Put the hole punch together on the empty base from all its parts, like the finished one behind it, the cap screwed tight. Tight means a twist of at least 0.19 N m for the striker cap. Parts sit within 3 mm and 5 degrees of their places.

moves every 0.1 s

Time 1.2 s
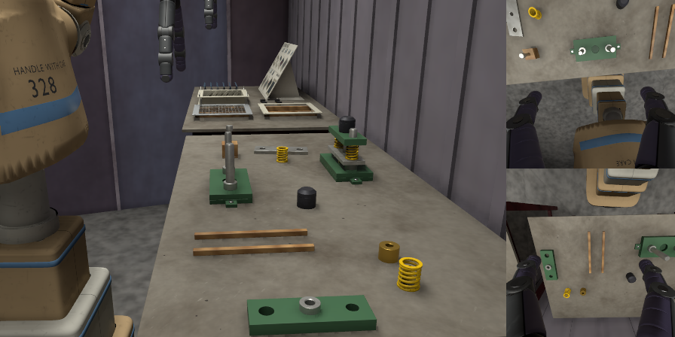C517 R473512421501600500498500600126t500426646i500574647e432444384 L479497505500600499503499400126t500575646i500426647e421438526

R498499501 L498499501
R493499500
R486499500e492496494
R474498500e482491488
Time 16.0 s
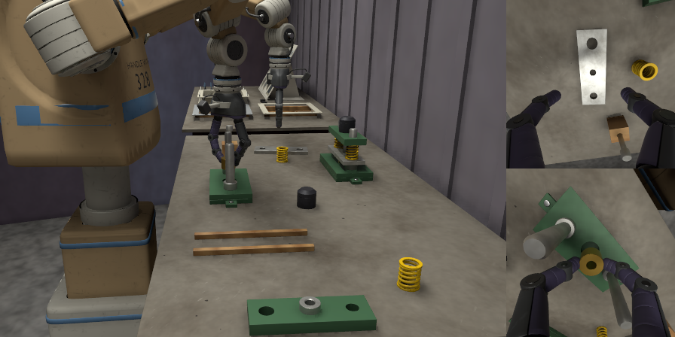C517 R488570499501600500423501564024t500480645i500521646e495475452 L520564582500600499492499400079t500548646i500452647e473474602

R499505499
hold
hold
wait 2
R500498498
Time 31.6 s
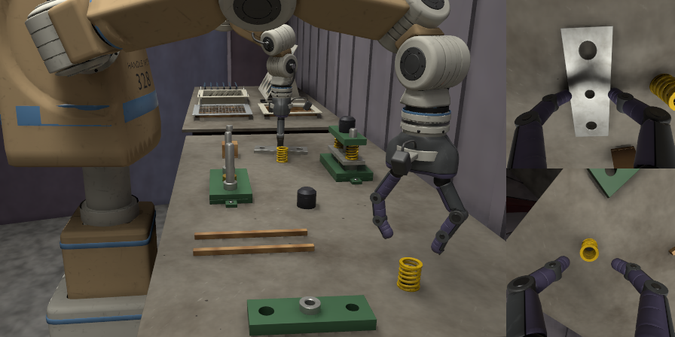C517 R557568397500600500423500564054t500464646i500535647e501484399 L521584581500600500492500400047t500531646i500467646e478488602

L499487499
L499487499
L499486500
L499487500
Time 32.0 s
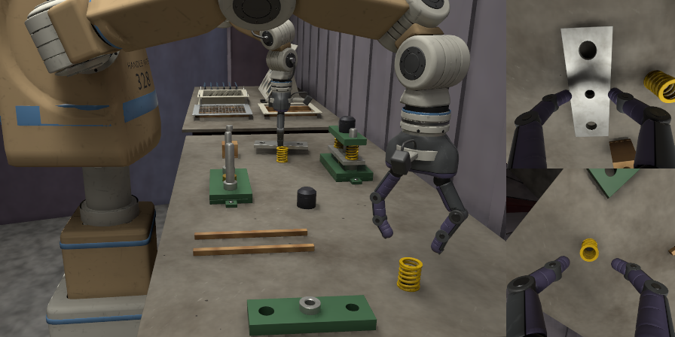C517 R557568397500600501423500564054t500464646i500535647e501484399 L522580581500600499492499400047t500531646i500467646e477485602

L499487500
L498489499
L498489499
L499490500
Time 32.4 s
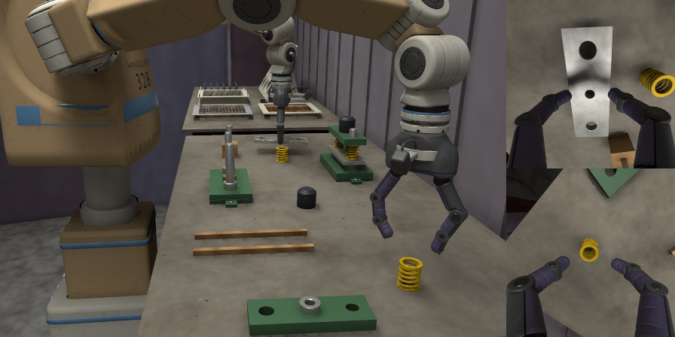C517 R557568397500600500423500564054t500464646i500535647e501484399 L521576581500600499492499400047t500531646i500467646e476483602

L499491500
L498493500
hold
L498496500
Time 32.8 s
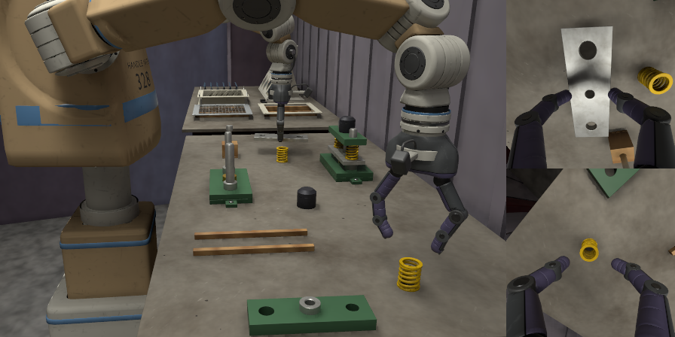C517 R557568397500600500423500564054t500464646i500535647e501484399 L521575581500600499492499400047t500531646i500467646e476482602

L499496500499500500500
hold
hold
hold
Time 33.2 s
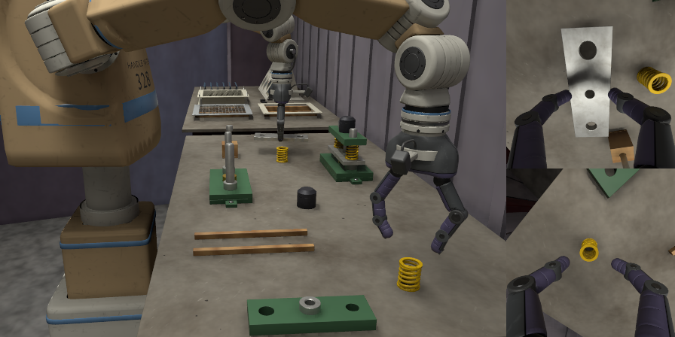C517 R557568397500600500423500564054t500464646i500535647e501484399 L522575581500600499492499400047t500531646i500467646e476482603

L498497499
L498495499500501500500
L498491499
L498483499500502500500
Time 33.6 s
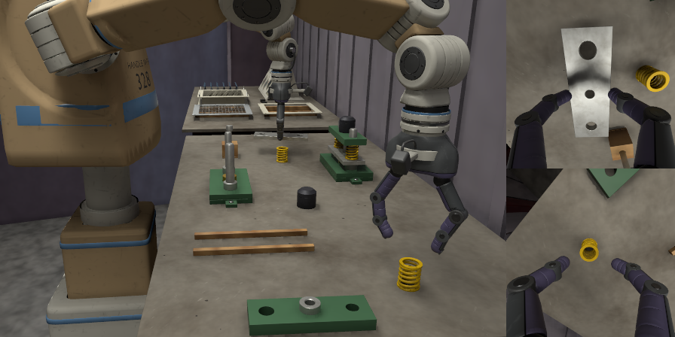C517 R557568397500600500423500564054t500464646i500535647e501484399 L521573581500600498491498400047t500531646i500467646e476482603

L498474498500503500500
L498466498500505500500
L498462497500505500500
L496462494501505500500e496477490
